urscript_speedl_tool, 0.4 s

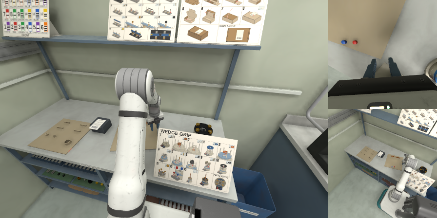R -62 618 635, -2 100 4, 87 0 50, 33. Base. Head -77 36. Camera 780, 0 58 81, 100 0 0

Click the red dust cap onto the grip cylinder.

speedl(in_tool([0.081, -0.224, 0.095, 0.00, 0.04, -0.07]), a=5)
rq_move(180)
set_base([0.000, 0.000, 0.000])
set_head([0.00, 0.00])
